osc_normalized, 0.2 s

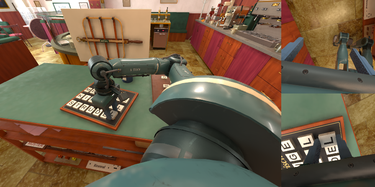R 348 -242 55, 0 0 -100, -23 97 0, 36. L 309 349 190, 0 0 -100, 0 -100 0, 110. Base. Head -55 40. Camera 78 -70 411, 44 -63 -64, -82 -57 0

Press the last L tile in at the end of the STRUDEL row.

[0.001, 0.003, -0.002, -0.003, 0.003, 0.014, 0.51, 0.000, 0.000, 0.000, 0.000, 0.000, 0.000, -1.00, 0.000, 0.000, 0.000, 0.000, 0.000]
